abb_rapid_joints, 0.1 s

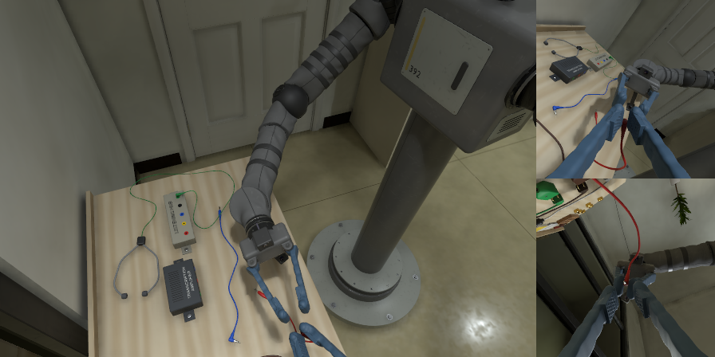R joints 51 2 -65 59 -37 40 78, 596 259 185, 13 98 12, -96 10 25, 22. L joints 71 51 -79 50 -59 108 -105, 605 310 198, -1 -95 -30, -86 -15 48, 6. Camera 723 413 784, -28 -56 -78, -89 45 0
T_ROB_R: MoveAbsJ [51.0,1.9,-65.2,59.3,-36.9,39.5,77.6], vmax, fine, tool0;
T_ROB_R: g_MoveTo 22.0;
T_ROB_L: MoveAbsJ [70.8,51.0,-78.7,50.0,-59.1,107.8,-104.7], vmax, fine, tool0;
T_ROB_L: g_MoveTo 6.1;

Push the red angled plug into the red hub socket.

T_ROB_R: MoveAbsJ [50.9,3.5,-65.3,61.4,-37.8,39.3,76.2], vmax, fine, tool0;
T_ROB_L: MoveAbsJ [70.9,51.1,-78.6,50.1,-59.1,107.8,-104.7], vmax, fine, tool0;
T_ROB_L: g_MoveTo 0.0;
